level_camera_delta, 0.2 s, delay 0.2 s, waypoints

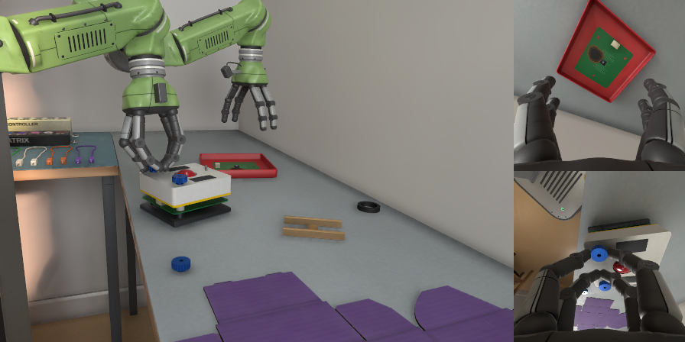R -168 179 687, 12 98 -17, 80 0 61, 19, tips 18 -18 146, 18 18 146, -18 6 146, -18 -5 146. L -16 144 1032, 0 100 0, -70 0 72, 126, tips 18 73 147, 18 -73 147, -18 -73 147, -18 73 147. Base. Camera 270, 1 26 97, 100 -4 0

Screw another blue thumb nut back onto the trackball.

R489498497500574500504t500498500i500501500m500502501r500498500 L500500500500500499500t500500500i500500500m500500500r500500500 B500501500
